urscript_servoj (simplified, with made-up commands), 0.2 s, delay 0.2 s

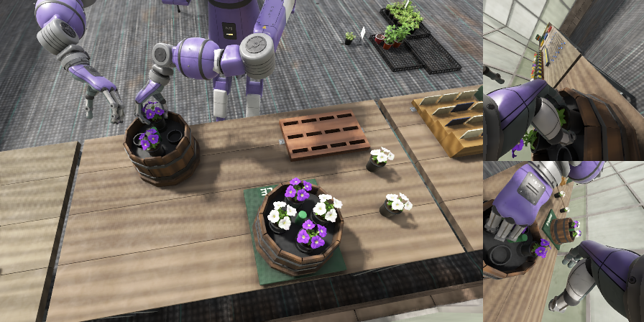R joints 101 68 -86 97 113 -43 -86, 555 -249 311, 66 1 -75, -1 100 0, 77, tips 14 1 124, 21 92 126, 4 92 125, -13 93 122. L joints 91 -1 -97 95 37 -66 38, 424 -195 172, 34 17 -93, -46 89 0, 48, tips 15 -12 124, 21 -74 125, 4 -76 125, -12 -71 121. Torso joints 512. Base. Camera 934 246 838, -50 -13 -86, -20 98 -3
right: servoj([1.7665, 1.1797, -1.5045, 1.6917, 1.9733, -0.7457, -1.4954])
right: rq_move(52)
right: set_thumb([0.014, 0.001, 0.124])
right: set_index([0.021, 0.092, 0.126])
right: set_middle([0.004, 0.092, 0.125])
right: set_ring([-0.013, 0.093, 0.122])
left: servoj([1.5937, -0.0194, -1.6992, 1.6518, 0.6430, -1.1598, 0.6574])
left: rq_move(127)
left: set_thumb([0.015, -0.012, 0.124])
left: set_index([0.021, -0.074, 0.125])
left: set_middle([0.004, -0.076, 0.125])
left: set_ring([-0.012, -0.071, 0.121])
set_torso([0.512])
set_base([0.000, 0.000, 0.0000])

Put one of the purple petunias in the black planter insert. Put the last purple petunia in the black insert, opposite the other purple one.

right: servoj([1.8344, 1.1219, -1.5864, 1.7103, 1.6883, -0.6976, -1.0381])
right: rq_move(51)
right: set_thumb([0.015, 0.001, 0.124])
right: set_index([0.021, 0.093, 0.125])
right: set_middle([0.004, 0.093, 0.125])
left: servoj([1.5938, -0.0197, -1.6984, 1.6519, 0.6439, -1.1602, 0.6568])
left: rq_move(110)
left: set_thumb([0.015, -0.008, 0.124])
left: set_index([0.021, -0.078, 0.125])
left: set_middle([0.004, -0.079, 0.125])
left: set_ring([-0.012, -0.074, 0.121])
set_base([0.000, 0.000, 0.0001])
